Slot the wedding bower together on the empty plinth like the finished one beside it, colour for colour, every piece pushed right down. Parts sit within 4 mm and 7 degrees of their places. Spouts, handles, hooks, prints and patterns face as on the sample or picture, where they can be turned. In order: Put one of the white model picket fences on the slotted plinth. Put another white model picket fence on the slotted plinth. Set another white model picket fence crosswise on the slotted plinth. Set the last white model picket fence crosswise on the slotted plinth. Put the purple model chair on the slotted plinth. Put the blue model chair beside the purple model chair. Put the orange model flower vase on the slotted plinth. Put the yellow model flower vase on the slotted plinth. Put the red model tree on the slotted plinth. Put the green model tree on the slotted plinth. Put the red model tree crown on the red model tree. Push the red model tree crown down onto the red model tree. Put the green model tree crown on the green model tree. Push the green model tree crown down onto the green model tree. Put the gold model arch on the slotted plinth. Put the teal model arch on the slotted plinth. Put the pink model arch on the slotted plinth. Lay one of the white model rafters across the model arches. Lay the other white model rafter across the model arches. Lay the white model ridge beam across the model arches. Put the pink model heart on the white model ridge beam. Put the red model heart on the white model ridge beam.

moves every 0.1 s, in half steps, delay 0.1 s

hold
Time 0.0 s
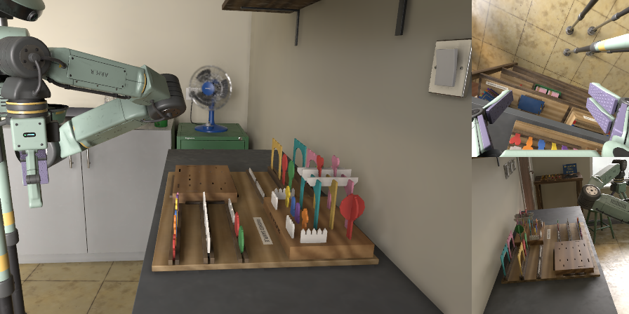C514 R412563417500600500455500589120e457524491

R500494500
R500484500e500484500
R500474500e500472500
R500476500e502474500
hold
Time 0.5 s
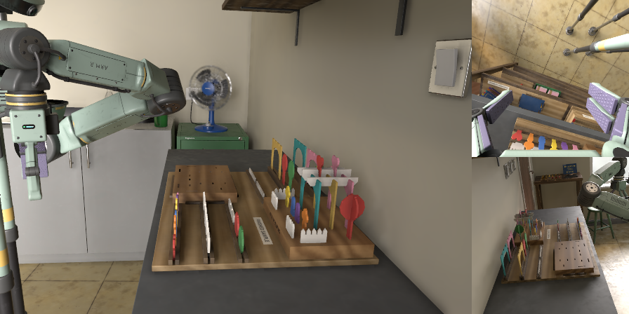C514 R412559417500600500455500589120e457521491

hold
hold
hold
hold
B501500499
B505503491
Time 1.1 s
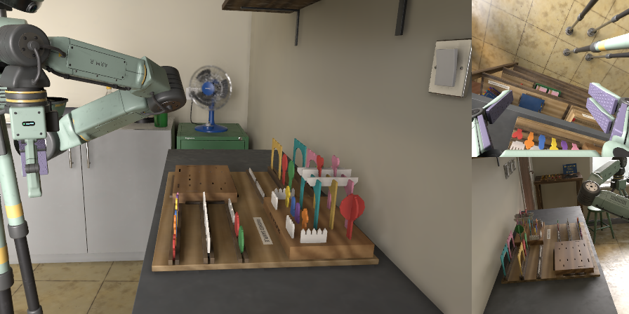C514 R412558417500600500455500589120e458520491

B512509476
B521515459
R500500502 B528519447
B532522439
B534522435
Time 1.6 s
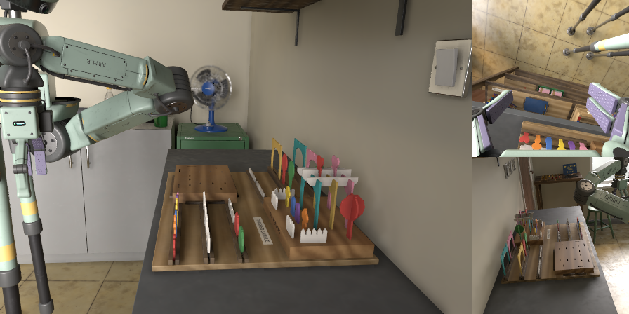C514 R409558416500600500467500594120e463519485

B533521437
B528519446
B521515459
B513509474
hold
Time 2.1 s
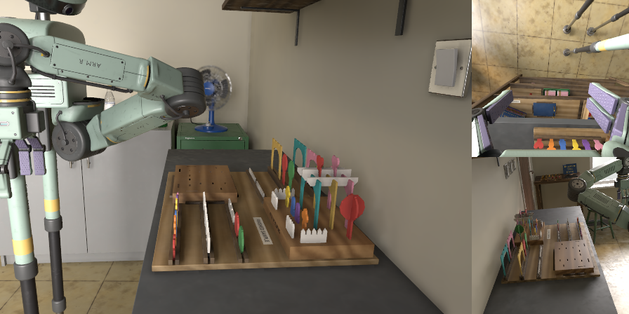C514 R405558416500600500486500599120e472519472

hold
hold
hold
hold
hold
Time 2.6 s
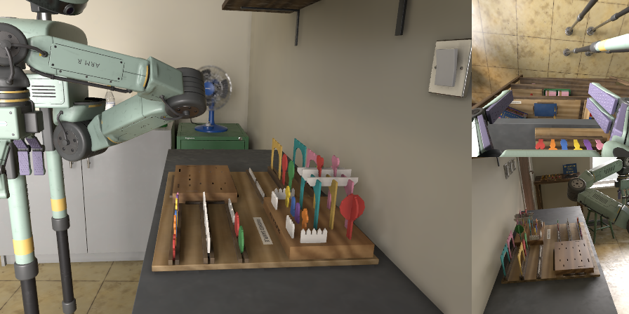C514 R405558416500600500487500599120e473519471

hold
E512504
E536512
E561521
E573526
E564523
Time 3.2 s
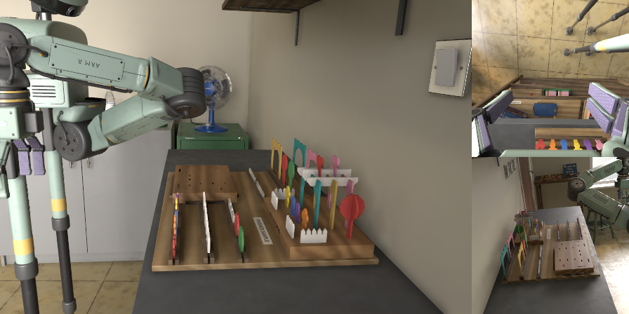C514 R405558416500600500487500599120e473519471

hold
hold
hold
hold
hold
hold
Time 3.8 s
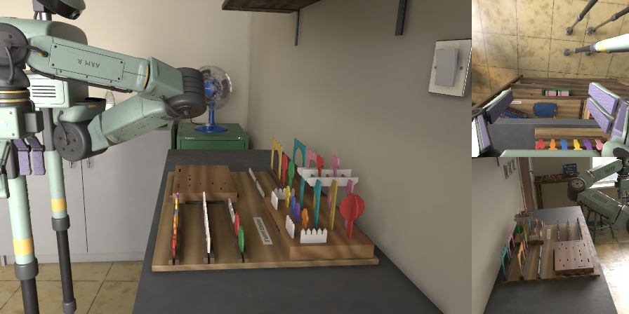C514 R405558416500600500487500599120e473519471

hold
R520500503500492500460
R544500505500480500460
R571500513500468500460
R590500520500460500460
R604500529500454500460
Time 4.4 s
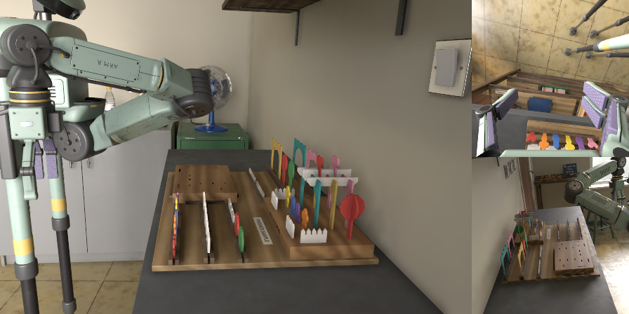C514 R416558417500600500470500596103e476520478

R611500537500450500460
R609498545500448500460
R606498551500448498460
R602498559502448498460
R599500567502446498460
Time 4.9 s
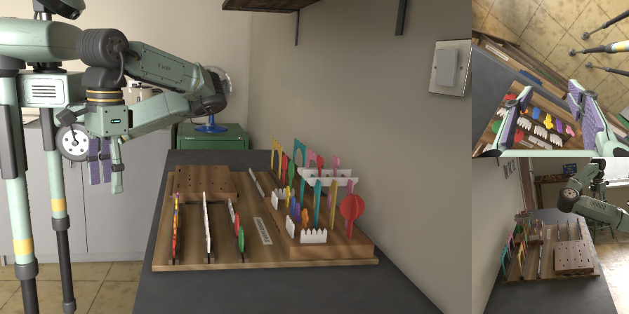C514 R444558429500600500430500572058e482522504

R593498574500446500463e495514603
R588498580500448500500e485508603
R580498585502450500500e464480613
R574498589502448498500e453476609
R564498590502452498500e458494595
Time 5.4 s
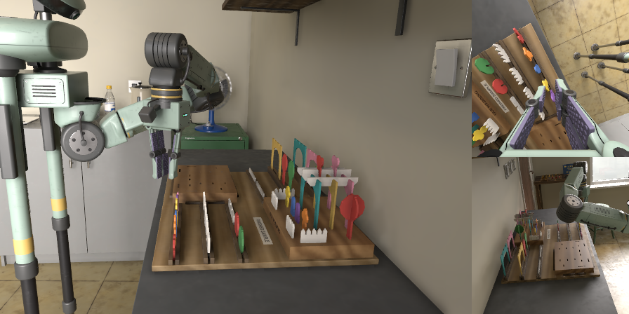C514 R468557450499600500405499530016e479523533

R556498584500456500500e463506581
R543498575500462500500
R532498564502468498500
R524498551502476498500
R517500539502480500500
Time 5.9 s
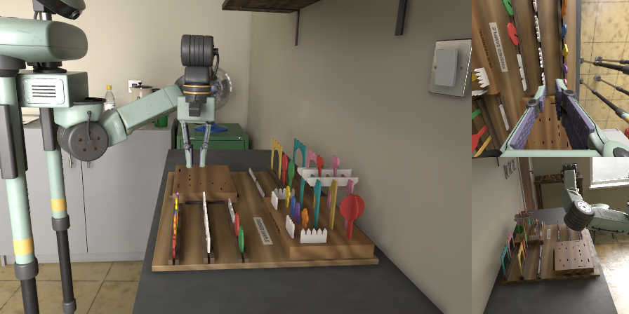C514 R481557470500600500400500495016e469523554

R509500521
R503500508500496500500
hold
R500500498
hold
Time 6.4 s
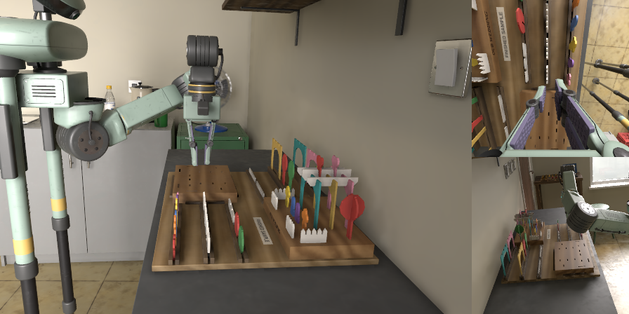C514 R482557474500600500401500487016e466524559

hold
R504522498
R508548495
R510570495
R512582495500502500500
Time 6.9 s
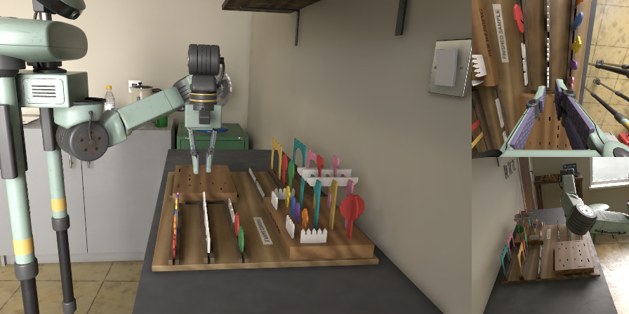C514 R483563473500600500401500488016e466526559

R508578497
R504566498
R500548500
R500534500
R500518500
